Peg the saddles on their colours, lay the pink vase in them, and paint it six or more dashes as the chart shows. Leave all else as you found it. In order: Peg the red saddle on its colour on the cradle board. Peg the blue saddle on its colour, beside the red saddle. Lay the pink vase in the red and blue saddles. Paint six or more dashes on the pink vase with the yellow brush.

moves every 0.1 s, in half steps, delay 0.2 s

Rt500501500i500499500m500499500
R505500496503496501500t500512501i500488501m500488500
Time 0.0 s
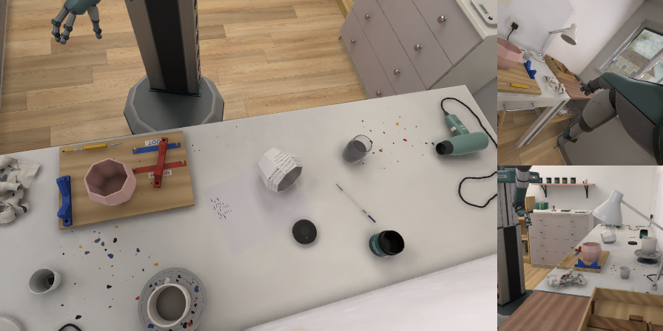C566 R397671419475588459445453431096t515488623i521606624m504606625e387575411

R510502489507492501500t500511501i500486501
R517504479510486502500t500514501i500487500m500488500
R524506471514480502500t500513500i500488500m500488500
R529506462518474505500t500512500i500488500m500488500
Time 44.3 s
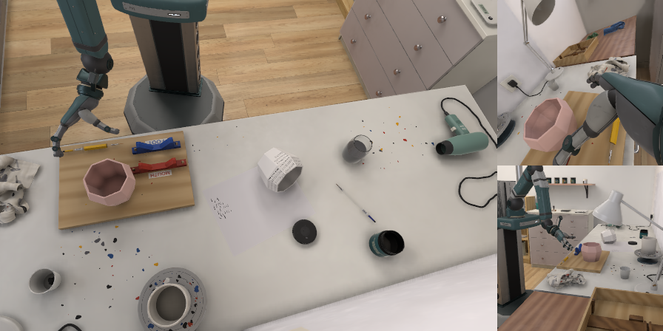C566 R412691341543545421410516460096t514465608i521629609m504628610e421581417

R507508488500498500500
R517516474500496500500
R527526458500492500500
R532532447500492500500
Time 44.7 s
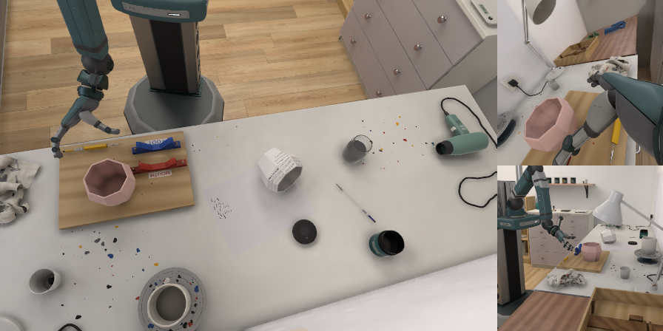C566 R413692339543544422410516460096t515464606i521630607m504631608e421581417

R535536443500490500500
R535534443500490500500
R532528451500492500500
R524522462500494500500
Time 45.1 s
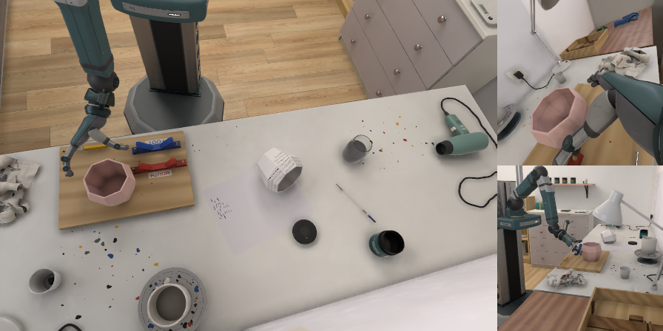C566 R420698329548545424413516454096t515464606i521630607m504631608e423588411

R514512478
hold
hold
hold
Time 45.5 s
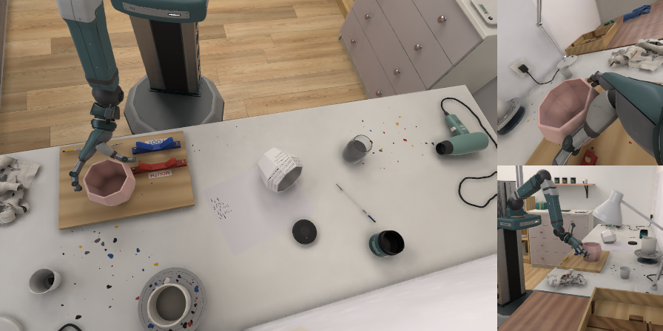C566 R424702322551544426414516451096t515464606i521630607m504631608e426594406

Rt500504504i500495505m500495505
Rt500505505m500494505
Rm500494504
Rt500503503i500494504m500494504
Rt500503502i500494504m500495504
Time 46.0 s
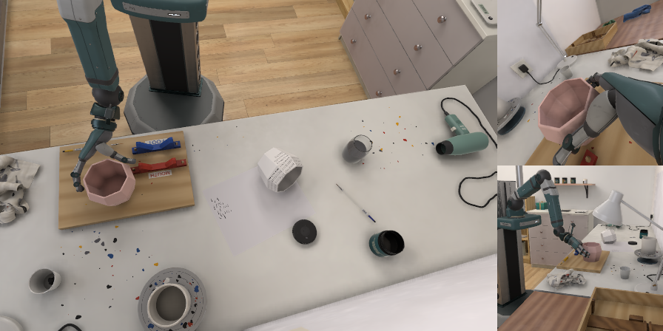C566 R424702322551544426414516451096t515467610i521626611m504626613e426594406

Rt500503503i500495504m500495504
Rt500503502i500496503m500495504
Rt500503502i500496503m500495504
Rt500503502i500501500m500495504
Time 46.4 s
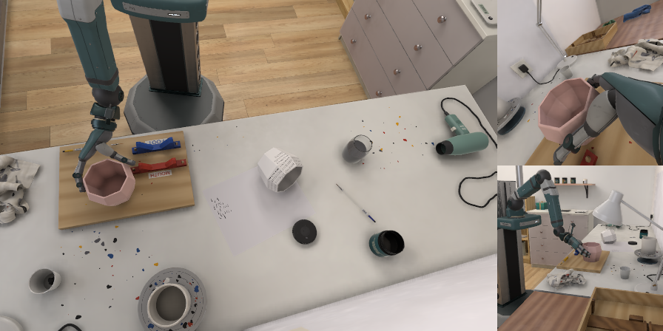C566 R424702322551544426414516451096t515471613i521620615m504620617e426594406

Rt500504502i500501499m500494503
Rt500504502m500494503
Rt500502502m500494503
Rt500506502i500494503m500497500
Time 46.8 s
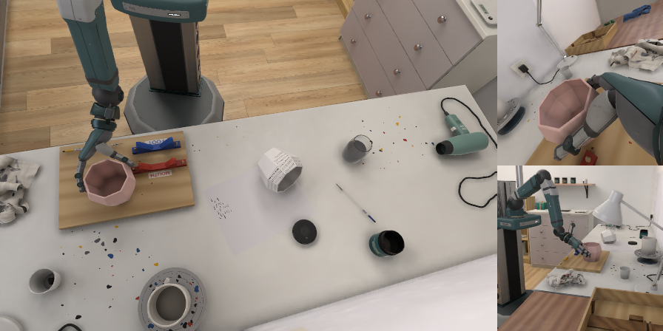C566 R424702322551544426414516451096t515475616i521620616m504613622e426594406

Rt501515505i500488505m500494500
Rt501523507i500484506m500491500
R500486500m500490502
R501468502502500499500t501522507i499487505m500489502
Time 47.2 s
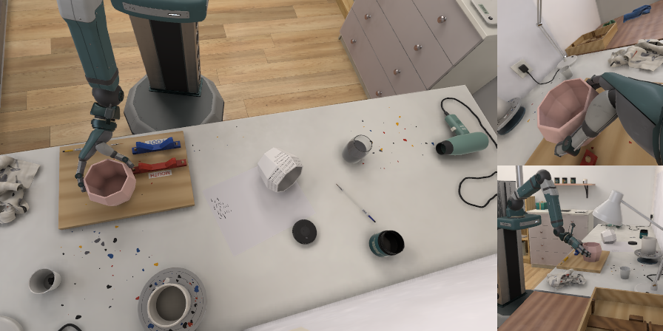C566 R424702322551544426414516451096t515478617i521616617m504612622e426594406

R506452504509498500500
R512444512518496500500m502488502
R517442516529496500500
R519446522535494499500
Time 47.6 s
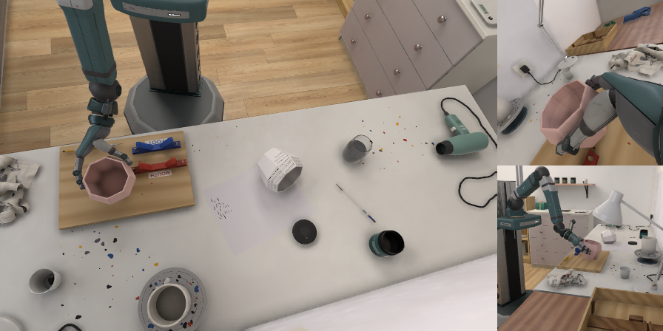C566 R425697323551546427414517451096t514479618i522614618m502612622e426589409

R521448521535494499500
R523450520537492498500
R523452520538492500500
R523458520538492500500
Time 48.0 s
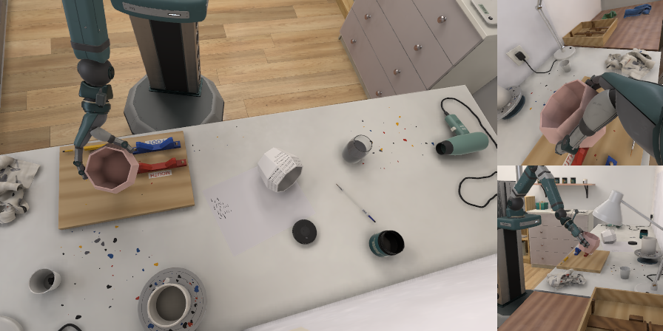C566 R429686328554563443416530454096t515480618i522615618m502612622e429576421

R525466519538492500500
R526472517538492500500
R526480517538490500500t501520505i497487504m503487502
R523488516538490500500
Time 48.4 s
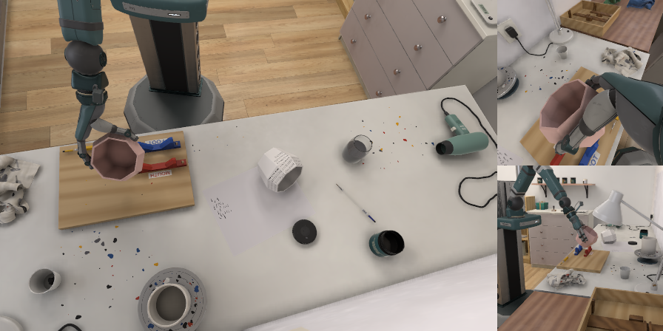C566 R434679333556575465419542459096t515480618i522615618m503612622e431569429

R525494515538490500500
R525496515538490500500
R525498515538490500500
R525500515538490500500t499518505i497486505m502486503
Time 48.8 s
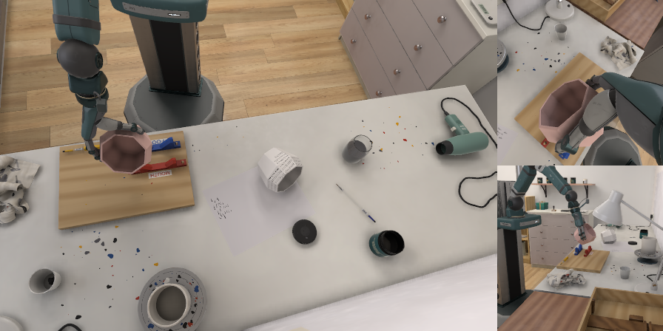C566 R438677336558581487421550465096t515480618i521615618m503613622e433569428

R526504512538490500500
R526508512538492500500
R522516509538492500500
R519522507538490500500
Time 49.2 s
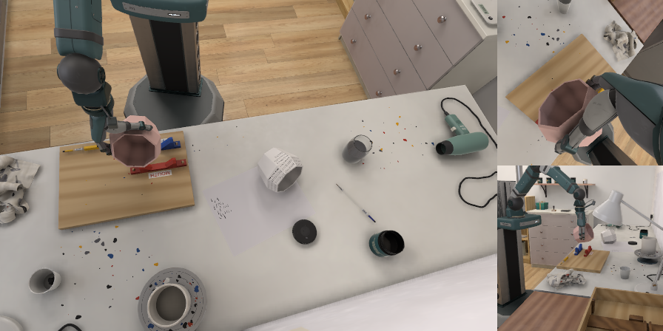C566 R444678341558580515424560475096t516480618i521615618m503612623e435574422

R516530501537490498500
R513536498537492498500
R510538498533494500500
R508536498530494499500
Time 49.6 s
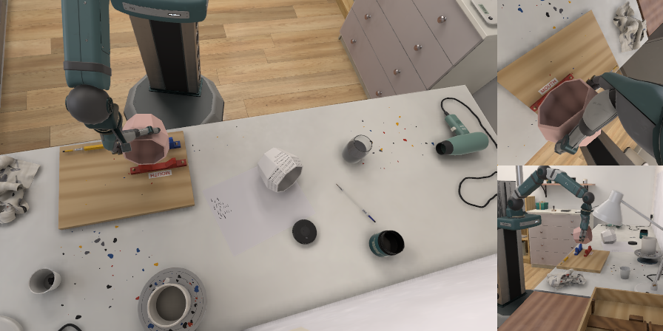C566 R448683343556573539425565487096t516480618i521615618m504612623e437586412

R506528499523494498500t498518505i499486505m502486502
R504520500517496499500
R502510499509498500500
hold
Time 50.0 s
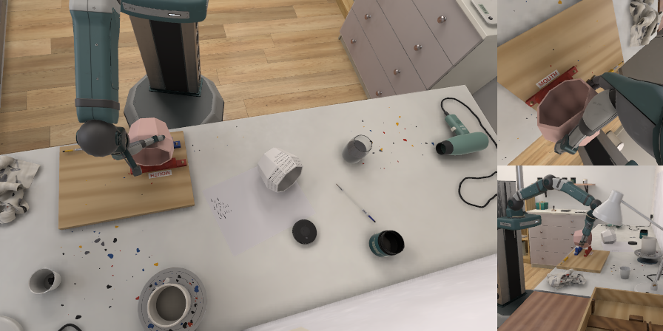C566 R450689343554564555425566497096t516480618i521615618m505612623e438602402

R497498499502500499500t497517505
hold
hold
hold
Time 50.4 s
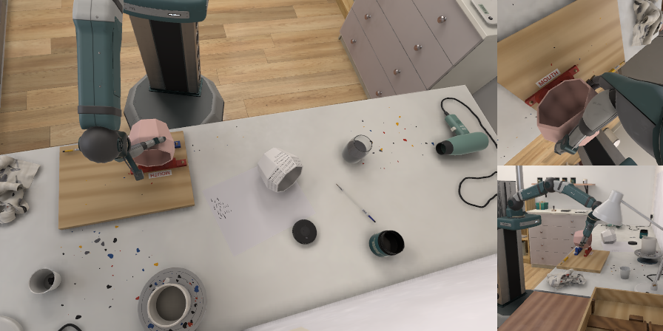C566 R450690343554562557425566499096t516480618i521615618m505612623e438606400

R501504502504498498500
R503512501508496498500
R502520499510496498500
R501522497506496499500
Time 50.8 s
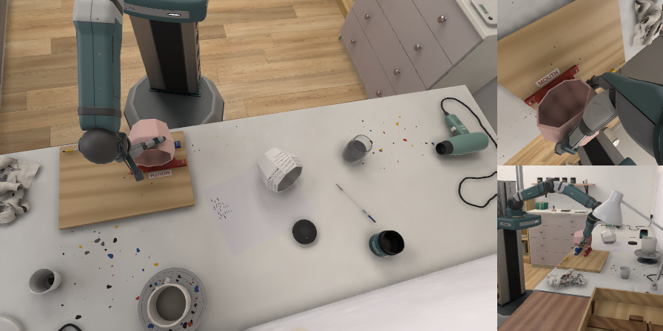C566 R450691343554561558426567499096t515479618i521615618m505612623e438606400

R500522500504498498500
R498518501
R498508501
R498502501
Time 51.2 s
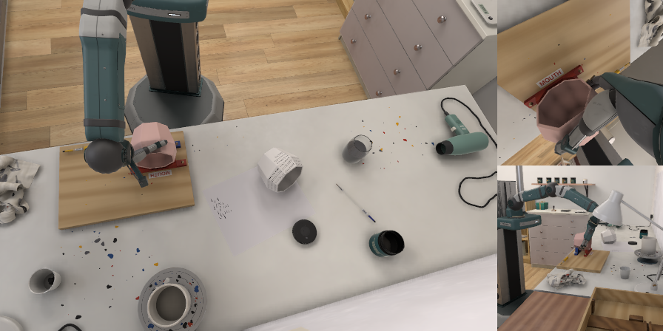C566 R451695343553558562426567500096t515479618i521615618m505612623e439613397

hold
hold
R501502502t497509503i499494502m500494501
Rt500501500i500501500m500501500
Rt500498499i500503499m500503499
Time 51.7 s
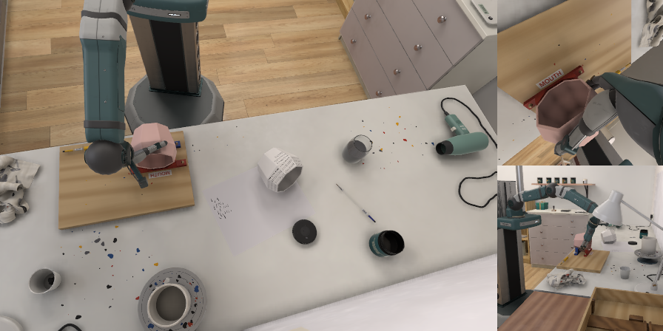C566 R450696343553558562426567500096t515478618i521614618m505611623e439614397

Rt502496497i500504497m500504497
Rt501492495i500511491m500510492
Rt501486485i500513489m499517485
Rt498489488i500510492m499514488
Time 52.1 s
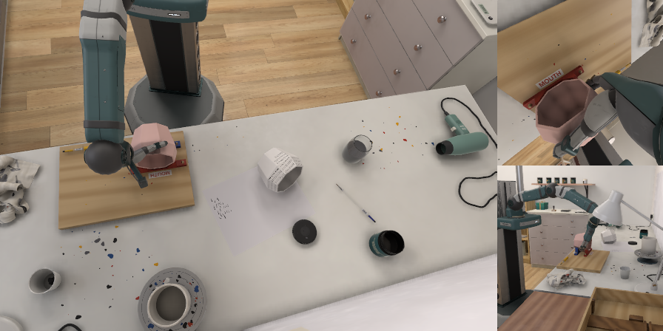C566 R450696343553558562426567500096t517475616i521618616m505615621e439614397

Rt498495494i500504497
hold
hold
R495494494
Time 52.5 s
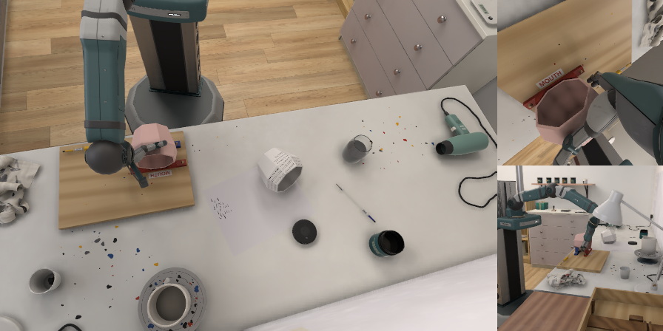C566 R450697343553558562426567500096t515464606i521629607m504630608e439614397

R485484483500502500500
R474470477497504499500
R466454474496504497500
R463434482493500494500
R462418498488492493500
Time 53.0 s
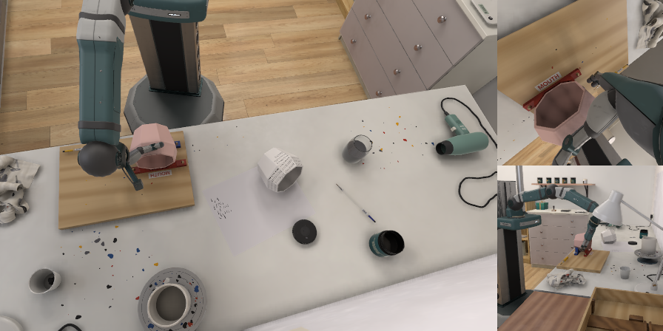C566 R449694341554558561426568501096t515463606i521629607m504631608e437616397

R465412510485488492500
R469416515485488492500
R476432509488490494500
R481446507491492495500
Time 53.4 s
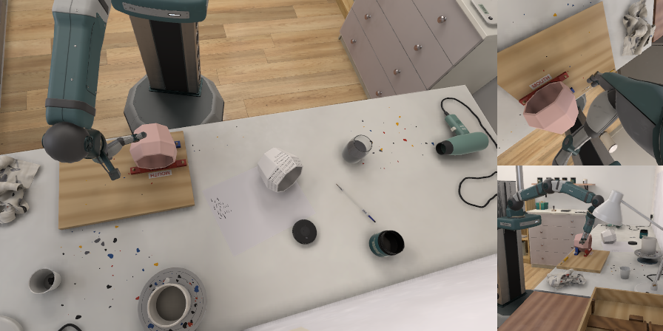C566 R441680338555560559429570494096t515463606i521629607m504631608e433605400

R487464506494494496500
hold
hold
hold
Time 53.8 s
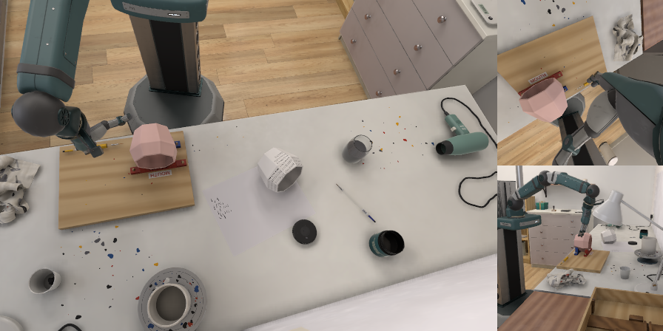C566 R436667340553562557433572484096t515463606i521629607m504631608e431595405

hold
Rt500501501i499499501m500499501
Rt500505506i497494506m499485506
Rt501512511i496486512m500441502
Rt500519514i495479514m501422478
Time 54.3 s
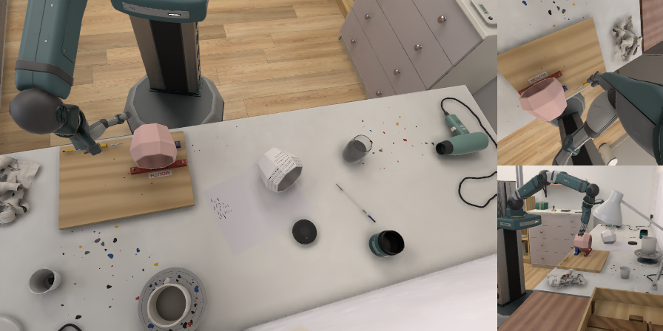C566 R436666340553562557433572483096t515464606i521629607m504630608e431595406

Rt500518511i497482510m502436462
Rt501513507
Rt501507503i499496502m501492485
Rt500503501m501498494
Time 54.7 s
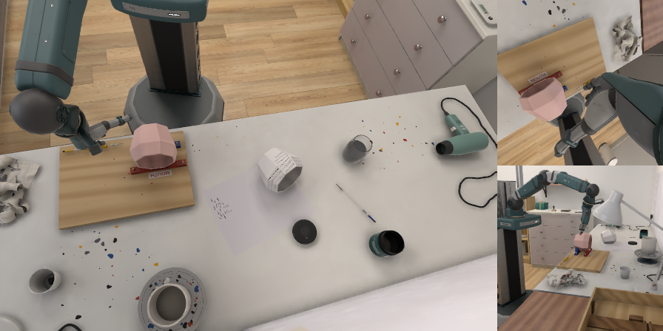C566 R436666340553562557433572483094t515478618i516613620m505560601e431595406

hold
Rm500499498
R498502501497498499500t499515501i500488502
R495508503494494496500t500517500m500500499
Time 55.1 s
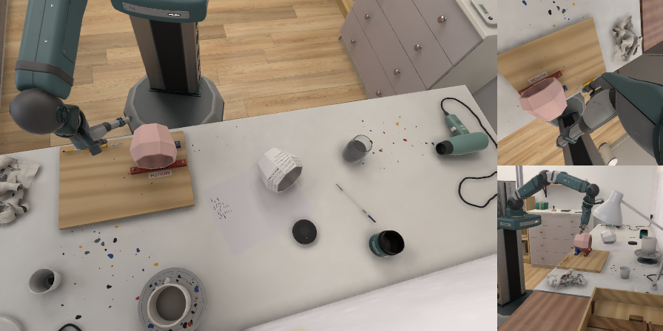C566 R436666340553562557433572483072t516488623i515606623m506544576e431595406

R489514505489488496500t500515497i500487500
R484520508484482494500t500510491i500489492
R480524509480478494500t500511484i500488487
R478528510475474494500t501510486i501489484
